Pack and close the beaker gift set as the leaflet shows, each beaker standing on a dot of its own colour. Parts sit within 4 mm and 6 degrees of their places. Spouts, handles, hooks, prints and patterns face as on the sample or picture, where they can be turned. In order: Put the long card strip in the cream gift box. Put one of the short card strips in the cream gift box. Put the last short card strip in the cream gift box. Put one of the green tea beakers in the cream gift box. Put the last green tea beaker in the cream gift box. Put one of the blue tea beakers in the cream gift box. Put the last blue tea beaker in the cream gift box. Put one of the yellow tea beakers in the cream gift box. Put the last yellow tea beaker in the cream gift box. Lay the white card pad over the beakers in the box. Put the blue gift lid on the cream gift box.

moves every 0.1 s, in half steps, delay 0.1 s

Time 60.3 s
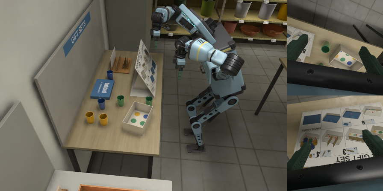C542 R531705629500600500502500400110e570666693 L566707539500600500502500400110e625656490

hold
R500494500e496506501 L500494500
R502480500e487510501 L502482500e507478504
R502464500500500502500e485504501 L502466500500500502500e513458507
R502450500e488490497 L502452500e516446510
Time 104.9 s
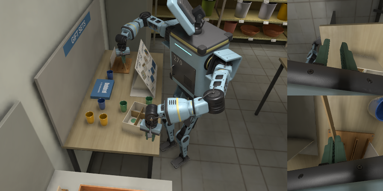C542 R468753630506600502403507476002e505681688 L520751439500600501406499535023e594675439

R496494371500480502500
R498492371498478502500
R506496370498478500500
R508494372498480502500
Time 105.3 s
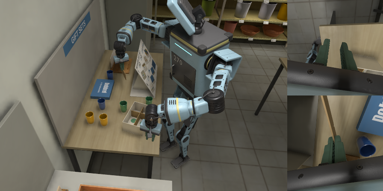C542 R467751602505600503408505461002e489679668 L520751439500600501406499535023e594675439

R514496371498480502500e446490392
R519496373498480502500
R520496373498478502500
R524496372498478502500
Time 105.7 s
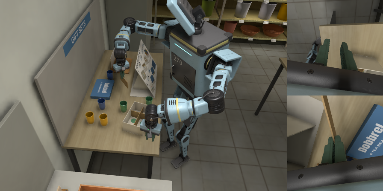C542 R470750574503600503415504447002e479678643 L520751439500600501406499535023e594675439

R531498373498480502500
R535498377498480502500e495500382
R537498377498480502500e504498383
R539498376498480502500e514502381
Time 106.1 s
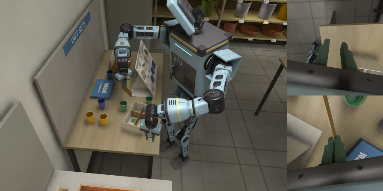C542 R477749547501600502424502435002e477678617 L520751439500600501406499535023e594675439

R543504378498480500500e522510382
R543498376496480502500
R543500378496480502500
R540500382498480502500
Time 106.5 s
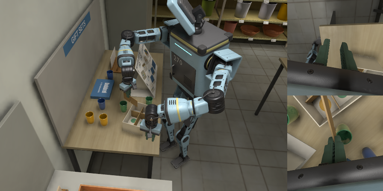C542 R486750520500600501435501424002e484680592 L520751439500600501406499535023e594675440

R535500393498482502500
R529500412498484502500
R520500437498490500500
R512500464498494500500
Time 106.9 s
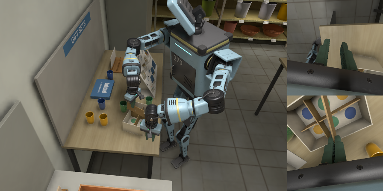C542 R493750499499600501445500416002e495682573 L520751439500600501406499535023e594675439

hold
R500500498
hold
hold
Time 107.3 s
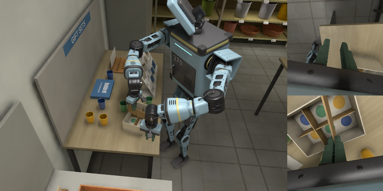C542 R494750496499600500446500416002e496683572 L520751439500600501406499535023e594675439

R498512500
R498526498
R498530498500494500500
R498524496500488500500
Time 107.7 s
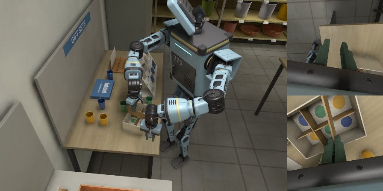C542 R494754496499600500448500415002e497685571 L520751439500600501406499535023e594675439

R498520496500478500500
R500522496500470500500
R500532498500476500500
R498542498500488500500
